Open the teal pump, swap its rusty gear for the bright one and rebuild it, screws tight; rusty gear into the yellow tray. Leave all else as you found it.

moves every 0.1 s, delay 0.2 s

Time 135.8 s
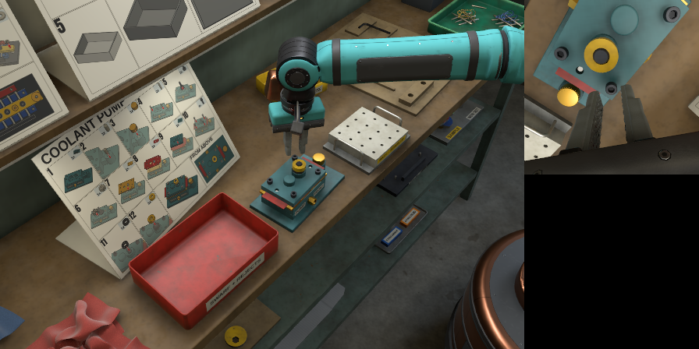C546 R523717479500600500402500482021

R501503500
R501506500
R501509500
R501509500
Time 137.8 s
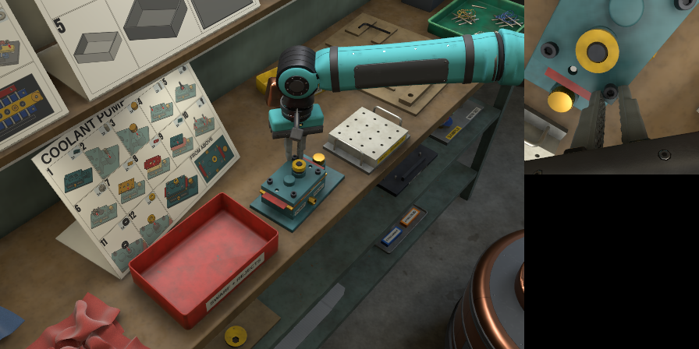C546 R523723481500600500402500482015

R500499484
R501499484
R503499488
R505499495
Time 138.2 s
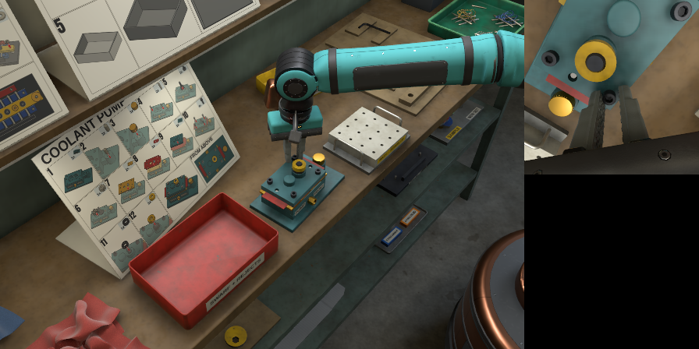C546 R523723477501600501402501482016

R506499504
R505499511
R503498516
R501498517
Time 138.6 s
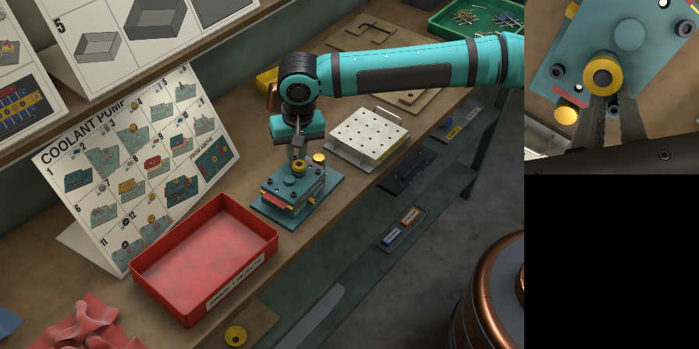C546 R524723477500600500402500481016

R498498512
R496498505
R496498496
R497499488
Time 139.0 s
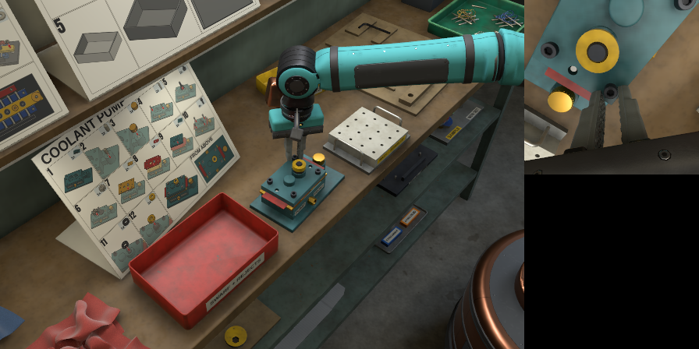C546 R523723481500600500402500482015

R500499484
R501499483
R503499488
R505499495
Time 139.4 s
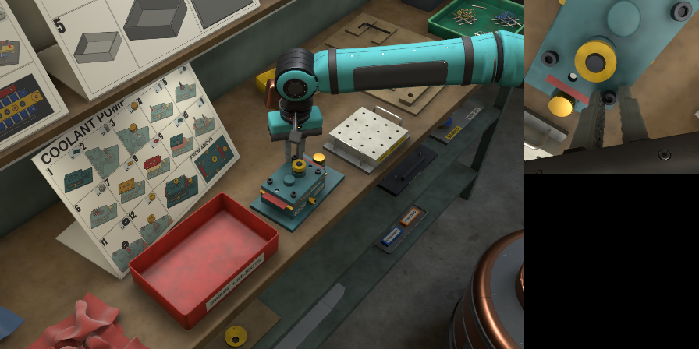C546 R523723477501600501402501482016

R505499504
R505498512
R503498516
R501498517
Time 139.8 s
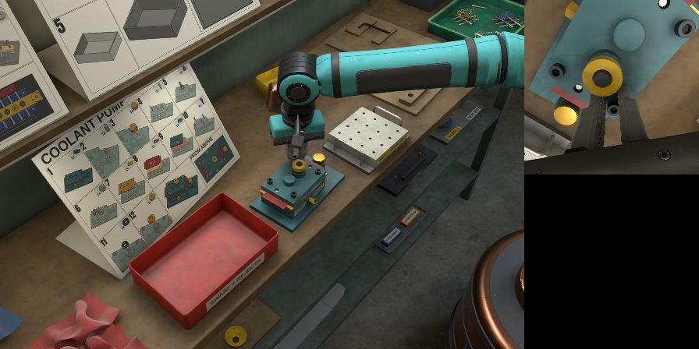C546 R524723477500600500402500481015

R498498512
R496498505
R496498495
R497499488
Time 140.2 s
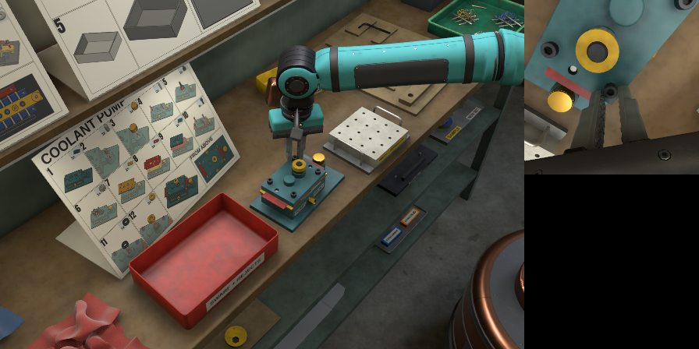C546 R523723481500600500402500482015

R500499484
R501499483
R503499488
R505499495
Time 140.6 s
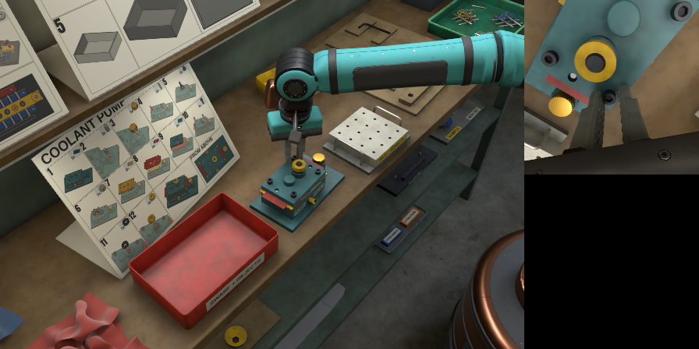C546 R523723477501600501402501482016

R505499504
R505498512
R503498516
R501498517
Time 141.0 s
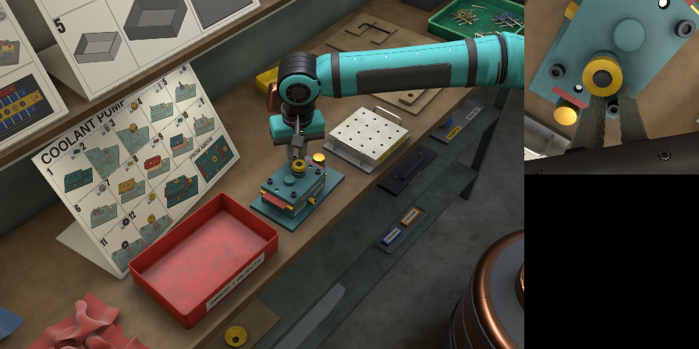C546 R524723477500600500402500481015

R498498512
R496498505
R496498495
R497499488
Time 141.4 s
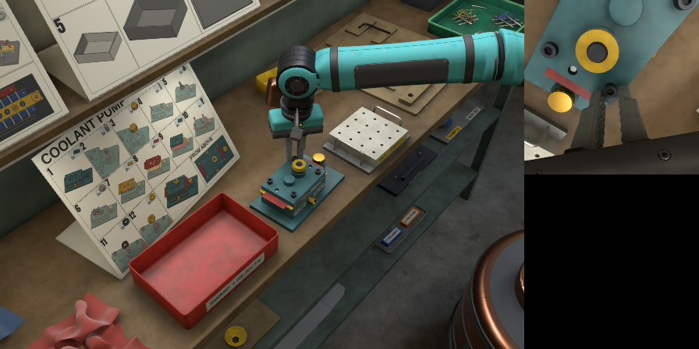C546 R523723481500600500402500482015

R500499484
R501499484
R503499489
R505499495
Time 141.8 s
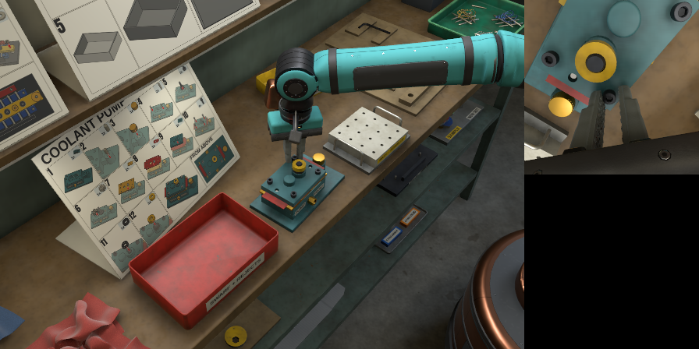C546 R523723477501600501402501482016

R506499504
R505498511
R503498516
R501498517
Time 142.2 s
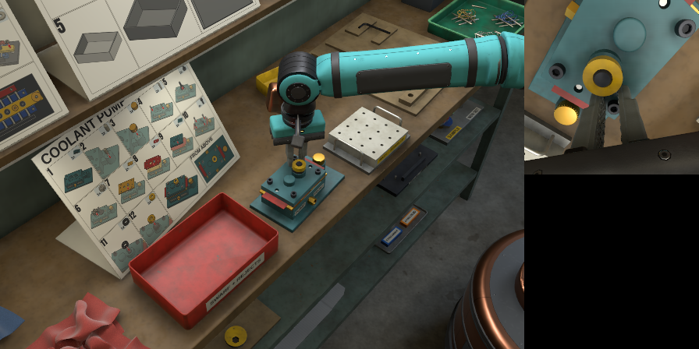C546 R524723477500600500402500481016

R498498512
R496498505
R496498496
R497499488
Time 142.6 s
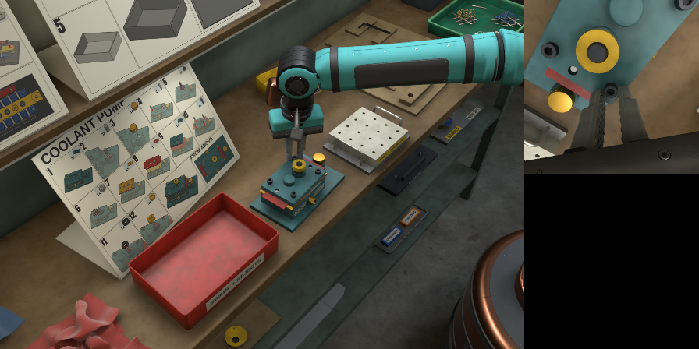C546 R523723481500600500402500482015

R500499484
R501499483
R503499489
R505499496
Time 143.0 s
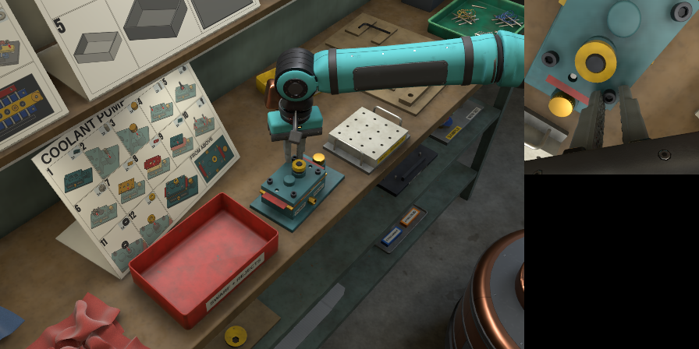C546 R523723477501600501402501482016

R505499504
R505498511
R503498516
R501498517
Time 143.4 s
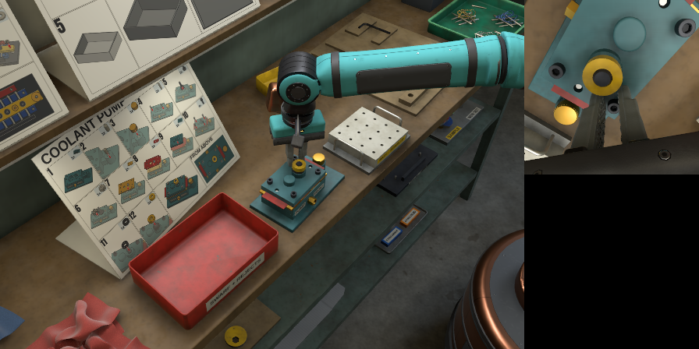C546 R524723477500600500402500481015

R498498512
R496498505
R496498495
R497499489
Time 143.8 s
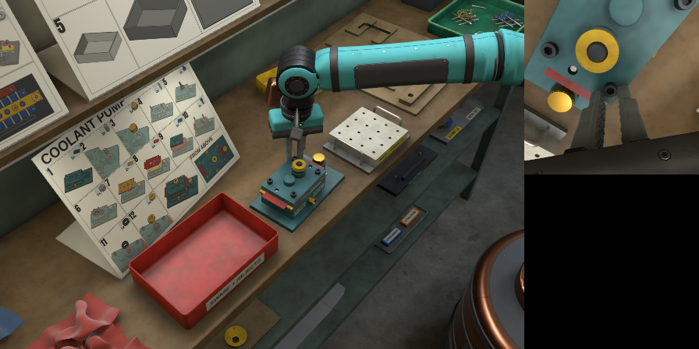C546 R523723481500600500402500482015

R499499490
hold
R498499497
hold
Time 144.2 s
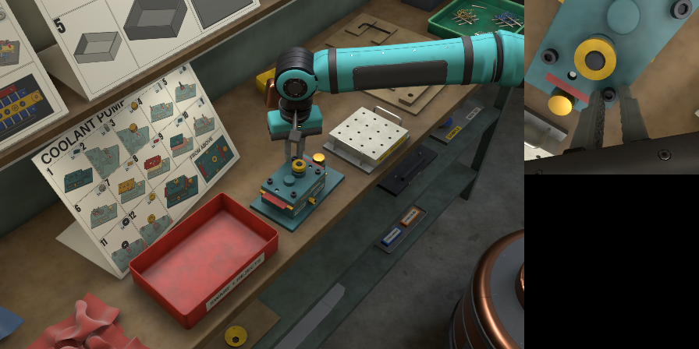C546 R523723479501600501402501482016

hold
R499499492
R500499488
R503499489
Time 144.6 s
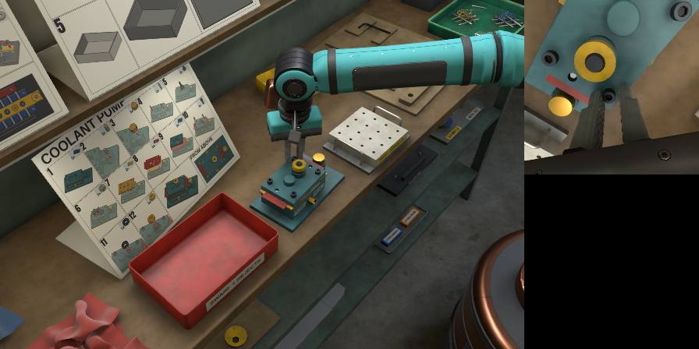C546 R523723479502600501402502482017

R505499495
R505499504
R505498511
R503498516
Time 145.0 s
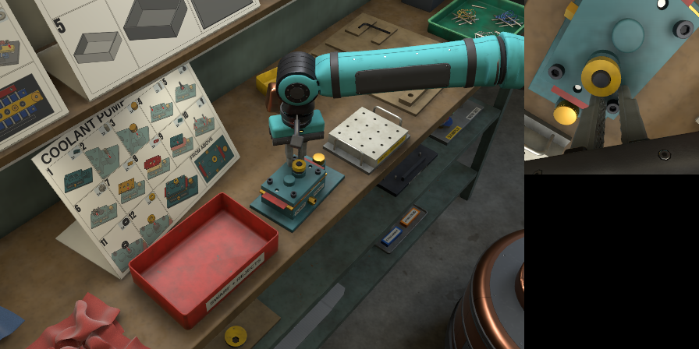C546 R524723476501600501402501481015

R501498516
R498498512
R496498505
R496498496
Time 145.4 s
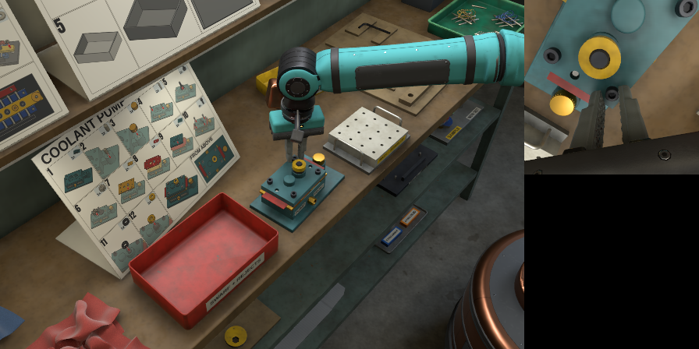C546 R523723481500600500402500481015

R497499489
R501499490
R503499494
R503499498
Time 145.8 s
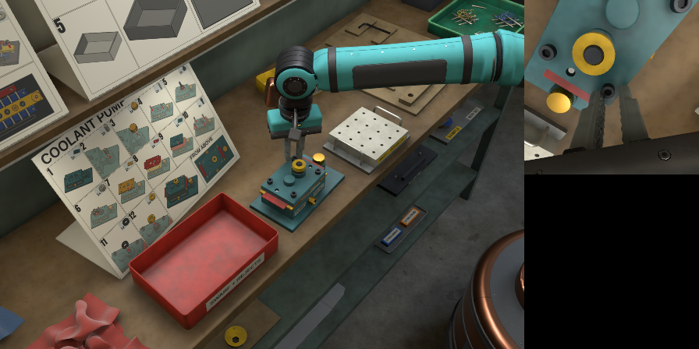C546 R523723479501600501402501482016

R502499500500501501485
hold
hold
hold
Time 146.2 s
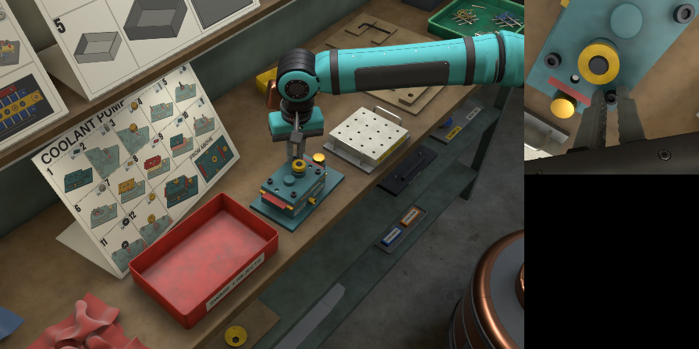C546 R523723478500600501402501482012

R501498500500503501500
R501498500500523501500
R501498500499545501500
R501498500499561500500
R500498500499564500500
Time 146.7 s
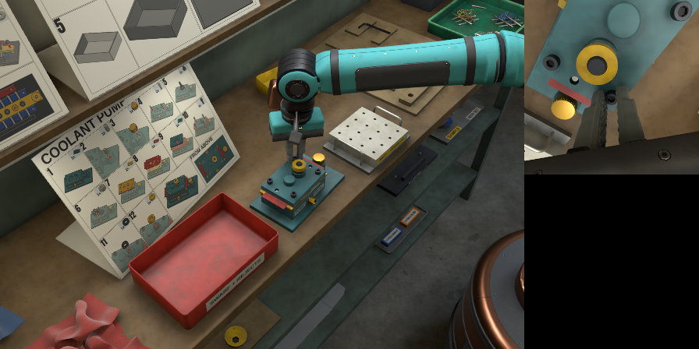C546 R523723478500600501400500497012

R500498500500548500500
R500498501500526500500
hold
R501498501
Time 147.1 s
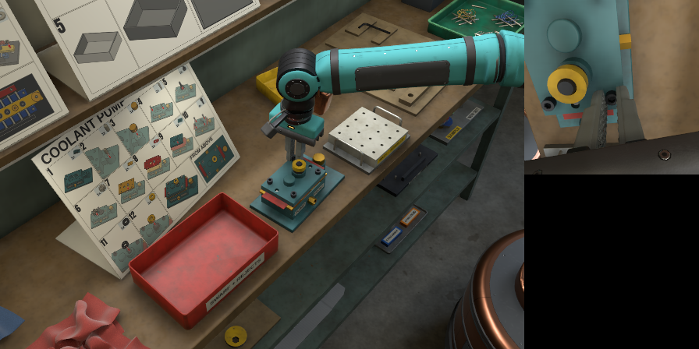C546 R523723478500600500420500561011

hold
R501498501500502501500
R501498501500518501500
R501498501500537500500
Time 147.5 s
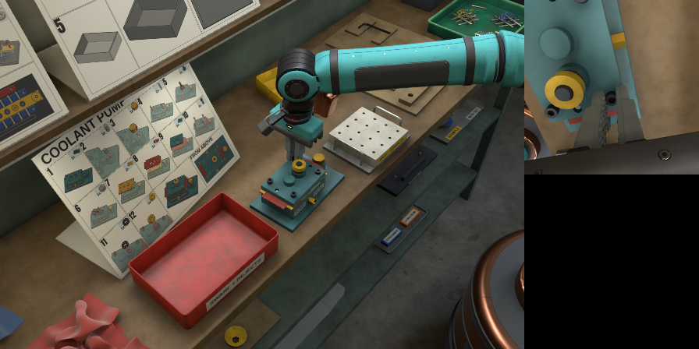C546 R523723478500600500423500564011

R501498501500537500500
R501498501500523500500
hold
R501498501
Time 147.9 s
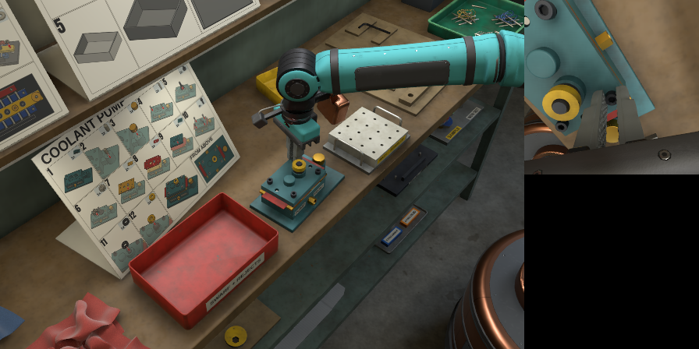C546 R523723478500600500451500587012

hold
R501498501500500500514
R501498501500500500509
hold
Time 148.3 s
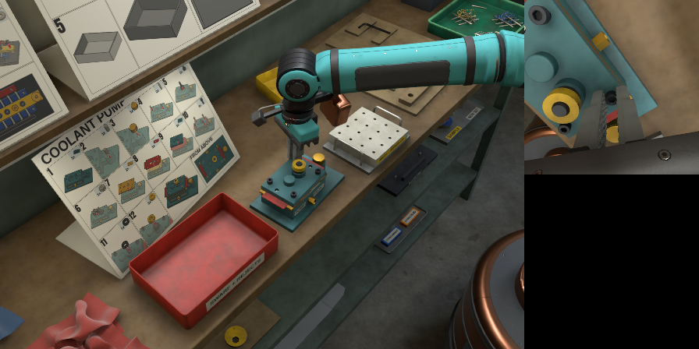C546 R523723478500600500452500588013

hold
R501498500
R501489500500497500500
R501478500500493500500
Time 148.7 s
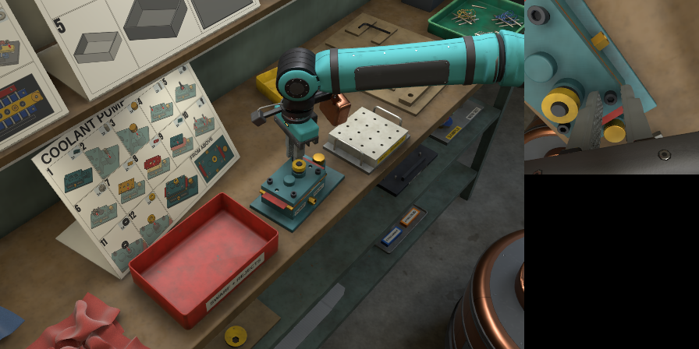C546 R523723479500600500452500588020

R498472496500483501500
R493473489500473501500
R484481479500459500500
R477490470500446500500
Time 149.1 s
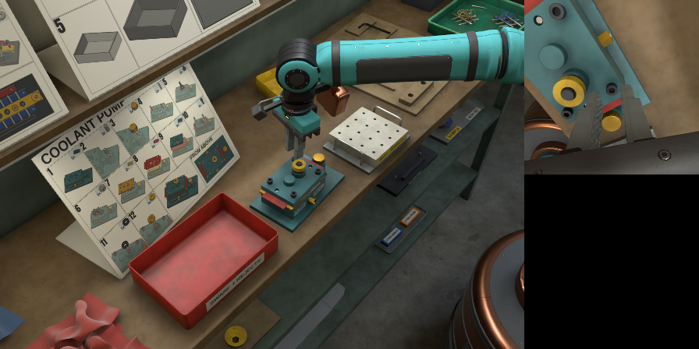C546 R522715477500600500437500578020

R473498464500441500500
R473501463500443500500
R479508472500456501500
R487514482500471501500
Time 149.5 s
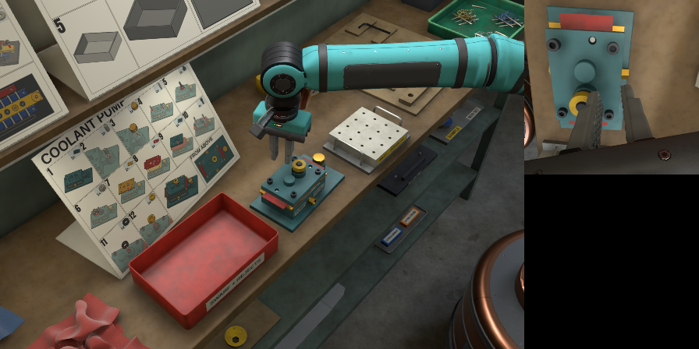C546 R513713465500600500402500521020

R495513492500485501500
R499507497
hold
hold
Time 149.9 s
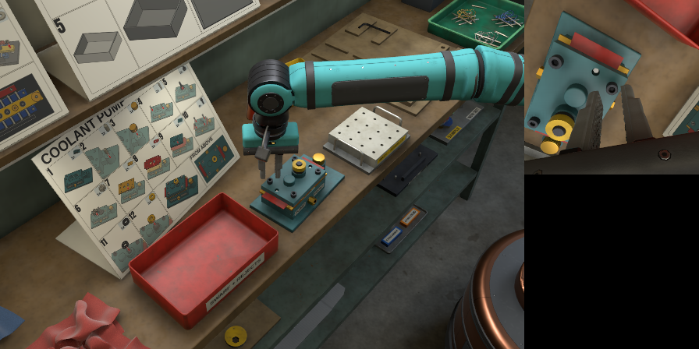C546 R509717460500600501400500494020

hold
R502505501
R502511501
R501513501
R501509501
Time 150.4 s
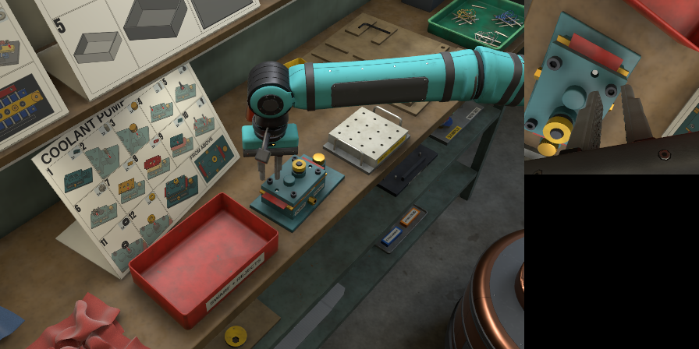C546 R509719460500600501400500494020

R499504500
R497501499500500500494
R497499494
R499499490
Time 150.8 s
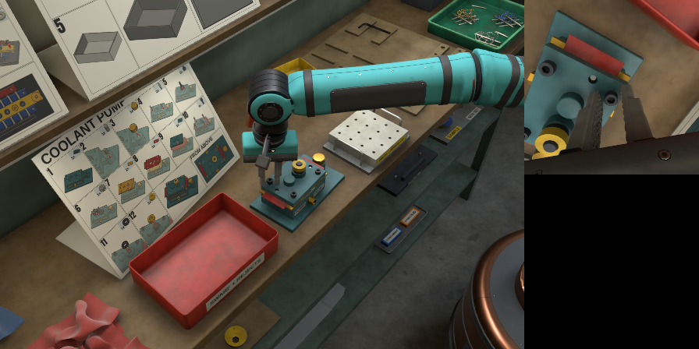C546 R509722461500600500400500494019

R502499491
R505499495
R506499504
R506498511
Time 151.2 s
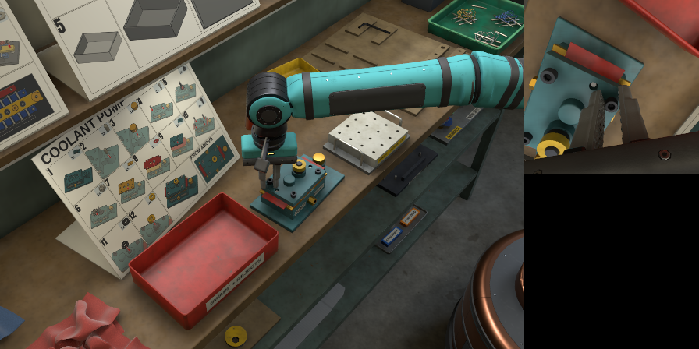C546 R509723458501600501400501494015

R505498516
R503497517
R500497512
R497497506
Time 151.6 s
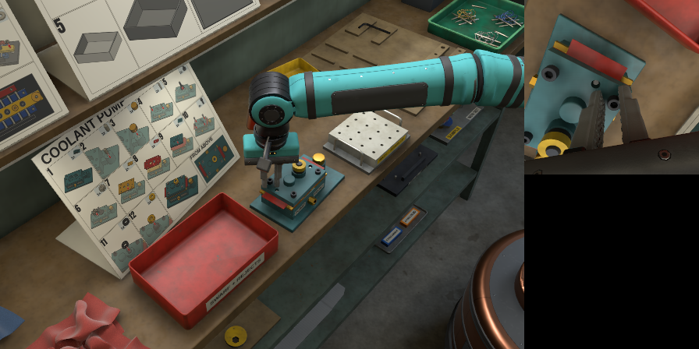C546 R510723461500600500400500494016

R496497497
R496498489
R498499484
R499499483
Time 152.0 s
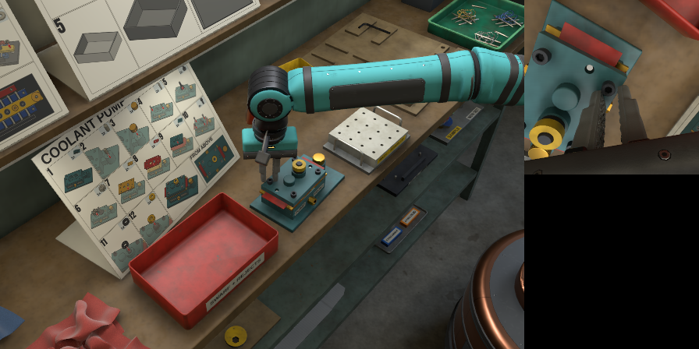C546 R509722463500600500400500494016

R502499488
R505499496
R506499505
R507498512
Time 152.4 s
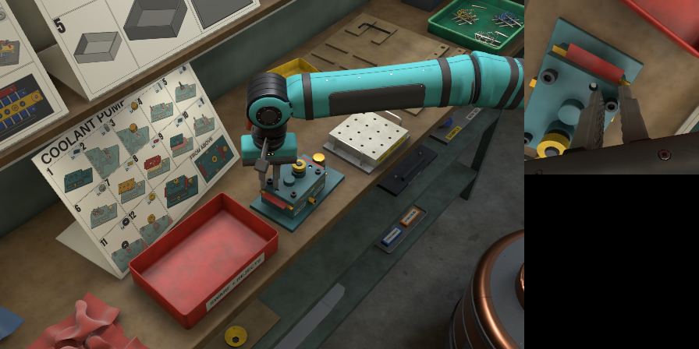C546 R509723458501600501400501494015

R505498516
R503497517
R500497512
R497497505
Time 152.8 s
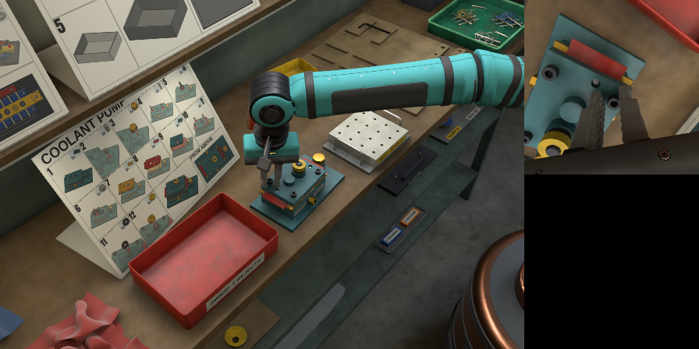C546 R509723461499600500400499494016

R496497496
R496499489
R498500485
R499499484
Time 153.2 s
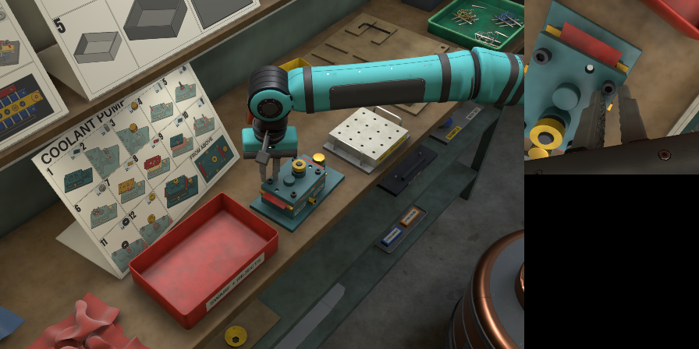C546 R509722463500600500400500494016

R502499488
R505499495
R506499504
R507498512
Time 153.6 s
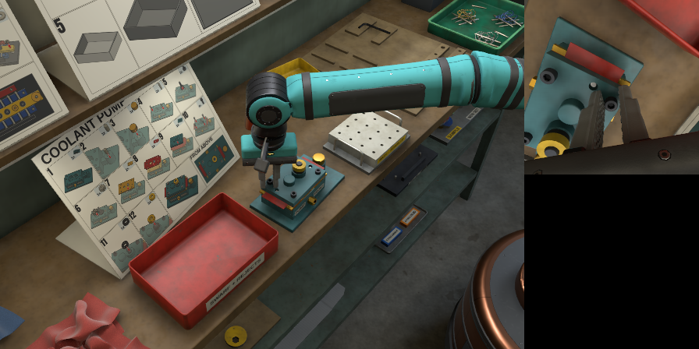C546 R509723458501600501400501494015

R505498516
R503497517
R500497512500500500500
R497497506
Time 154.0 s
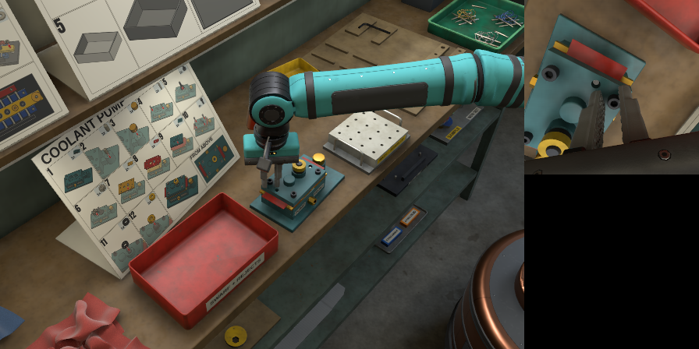C546 R510723461499600500400499494016

R496497496
R496499489
R498499485
R499499484
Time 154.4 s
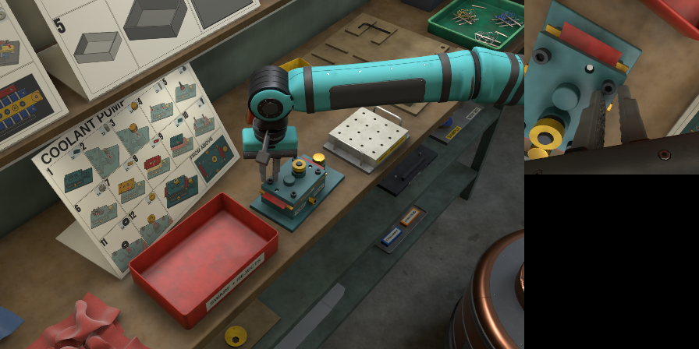C546 R509722463500600500400500494016

R502499489
R505499495
R506499504
R507498511
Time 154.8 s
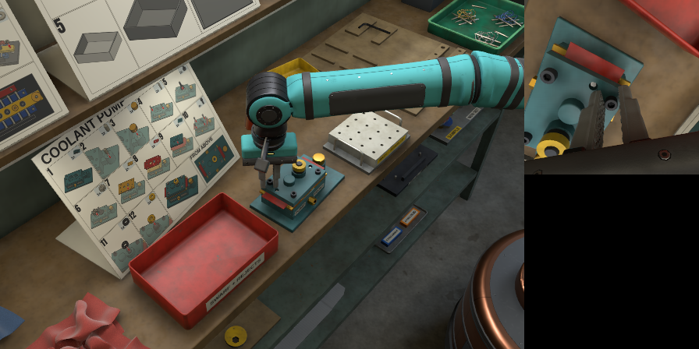C546 R509723458500600501400501494015

R505498516
R503497517
R500497513
R497497506
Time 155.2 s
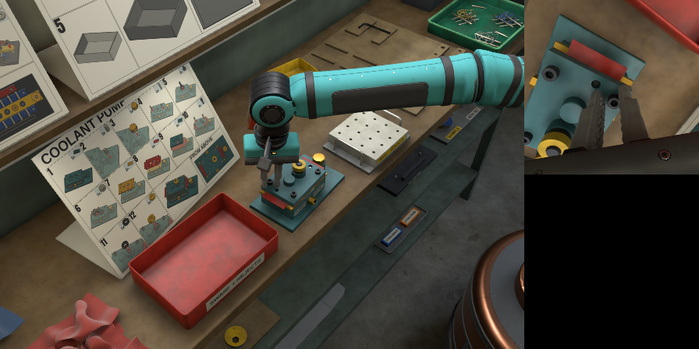C546 R509723461499600500400499494016

R496498496
R496499489
R498499484
R499499484
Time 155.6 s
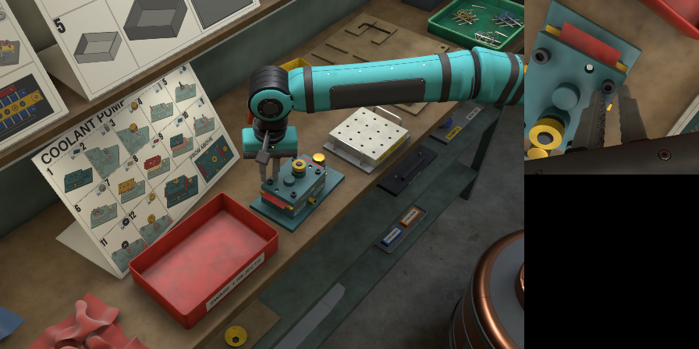C546 R509722463500600500400500494016

R502499488
R505499495
R506499504
R507498511
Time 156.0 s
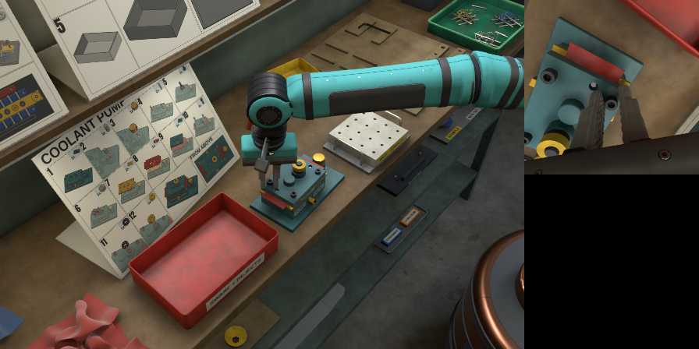C546 R509723458500600501400501494015

R505498516
R503497517
R500497513
R497497506
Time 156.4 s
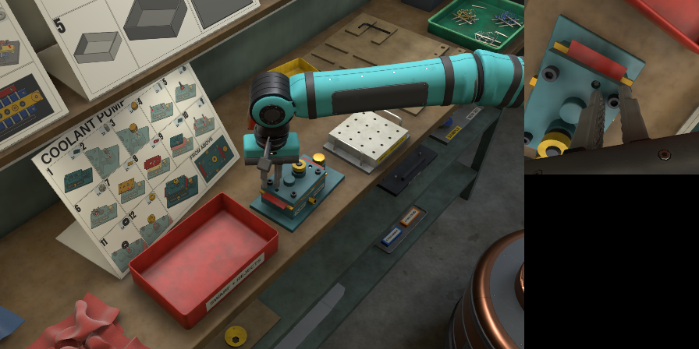C546 R510723461499600500400499494016

R496498496
R496499489
R498499485
R499499484
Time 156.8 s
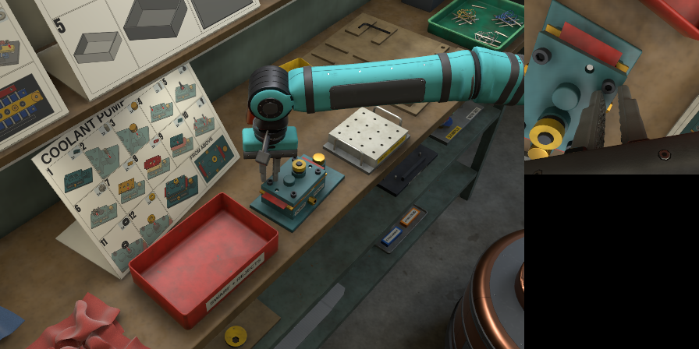C546 R509722463500600500400500494016

R502499488
R505499495
R506499504
R507498512
